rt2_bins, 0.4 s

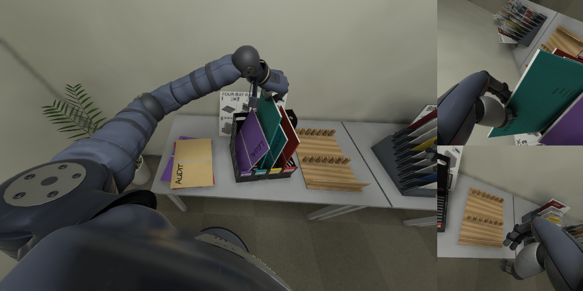R 514 -382 1247, -9 0 -100, 99 -5 -9, 22, tips 15 28 124, 23 65 125, 6 65 125, -10 40 66, -22 39 60. L 620 55 1218, 46 8 -89, -40 91 -12, 0, tips 14 -39 124, 23 -54 125, 7 -54 126, -10 -43 56, -22 -41 50. Base. Head 26 54. Camera 116 31 1566, 52 25 -81, 43 -90 0

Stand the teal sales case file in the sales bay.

0 128 128 128 128 128 128 197 128 128 128 128 128 128 128 128 128 128 128 128 128 128 128 125 126 96 128 128 128 255 128 128 128 128 128 128 128 128 128 128 128 128 128 128 128 128 128 128 128 128
